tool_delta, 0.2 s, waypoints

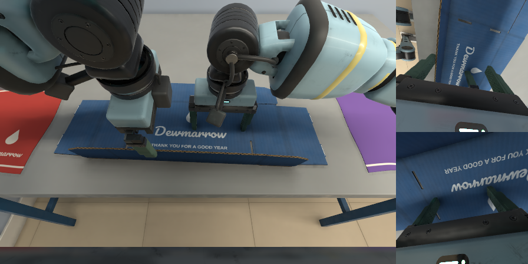R 50 349 255, 0 100 1, -100 0 4, 105. L -83 275 208, 1 98 18, 3 -18 98, 110. Base. Head 0 56. Camera 364, 0 83 56, 100 0 0

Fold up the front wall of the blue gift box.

R503500508500501499501 L500500500500500500499 B500500500
